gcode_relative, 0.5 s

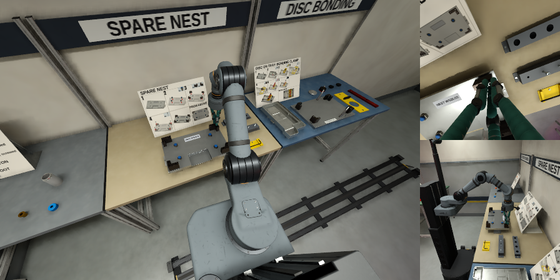R 654 -86 106, 0 0 -100, 40 -91 0, 8. Base. Head -17 52. Camera 12 147 785, 59 -18 -78, -29 -96 0

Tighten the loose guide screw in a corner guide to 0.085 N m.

G91 G1 X0.0 Y0.0 Z0.0 A0.0 B0.0 C-20.1 S0.0
